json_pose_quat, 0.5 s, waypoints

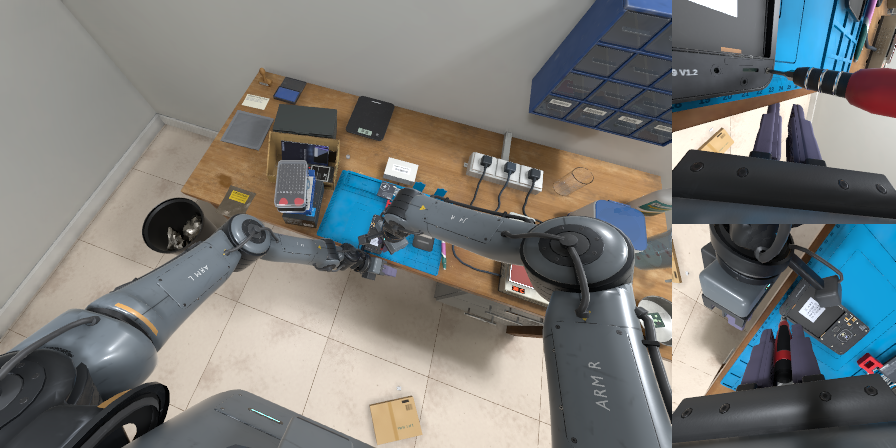R 486 -51 98, 0 0 -100, 68 73 0, 19. L 435 -108 -13, 15 -80 -59, -6 -60 80, 12. Camera 213 19 886, 34 12 -93, 34 -94 0
{"right": {"position": [0.486, -0.051, 0.098], "rotation": [0.002, -0.365, -0.931, -0.002], "gripper": 0.019}, "left": {"position": [0.435, -0.108, -0.013], "rotation": [0.448, 0.890, 0.008, 0.082], "gripper": 0.012}}

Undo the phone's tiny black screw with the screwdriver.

{"right": {"position": [0.487, -0.050, 0.101], "rotation": [0.001, -0.548, -0.836, -0.001], "gripper": 0.000}}
